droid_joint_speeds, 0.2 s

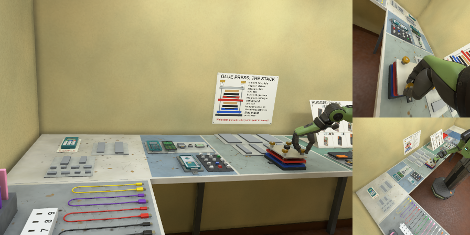R joints -32 19 126 -57 17, 308 -247 89, 0 -11 -99, 100 -5 1, 15, tips 17 19 124, 21 48 124, 2 51 126, -12 47 122. Torso joints 825. Base. Camera 533 1052 478, 28 -93 -23, -95 -30 7

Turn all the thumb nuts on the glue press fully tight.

[-0.02, 0.02, 0.02, -0.04, 0.29, 0.99, -0.007, -0.120, 0.059, 0.004, 0.049, 0.030, -0.010, 0.043, 0.025, 0.000, 0.000, 0.000, 0.000, 0.000, 0.000, 0.00]
